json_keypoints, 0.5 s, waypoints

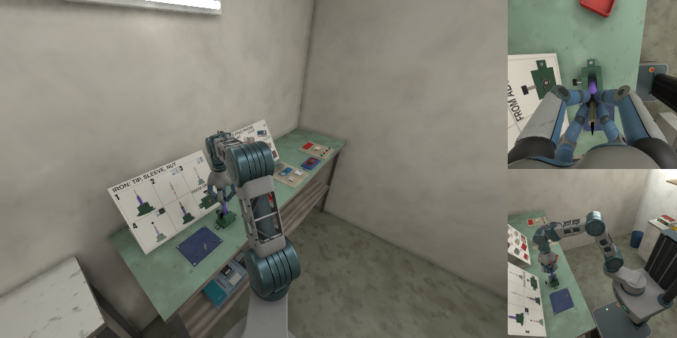R 531 -279 148, 0 0 -100, -68 73 0, 15, tips 0 -18 157, 18 0 158, 0 16 158, -16 0 157. Base. Camera 0 97 734, 56 -61 -56, -74 -68 0
{"arm": {"points": [531.2, -279.7, 268.0, 543.1, -292.1, 148.0, 519.1, -266.4, 148.1], "thumb": [0.0, -17.9, 156.9], "index": [18.0, 0.0, 157.6], "middle": [0.0, 16.2, 158.0], "ring": [-16.3, 0.0, 157.2]}, "base": [0.0, 0.0, 0.000]}

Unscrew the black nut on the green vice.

{"arm": {"points": [530.5, -279.3, 268.3, 533.9, -304.2, 148.2, 527.4, -253.6, 148.3], "thumb": [0.0, -25.2, 157.1], "index": [24.7, 0.0, 156.9], "middle": [0.0, 25.3, 157.6], "ring": [-24.5, 0.0, 157.4]}}
